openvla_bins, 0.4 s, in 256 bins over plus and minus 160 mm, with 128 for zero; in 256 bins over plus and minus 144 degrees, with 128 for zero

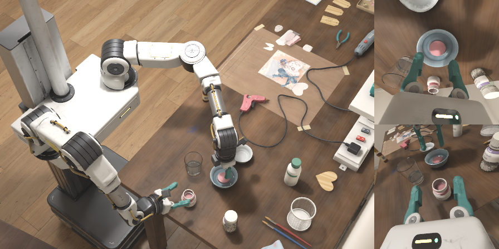R -24 238 1649, 79 -24 57, 55 68 -49, 63. L 130 154 1706, 2 57 82, 40 75 -53, 49. Camera 1573, -2 -57 -82

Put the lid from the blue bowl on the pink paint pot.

128 129 130 128 128 128 223 128 130 130 128 128 128 174
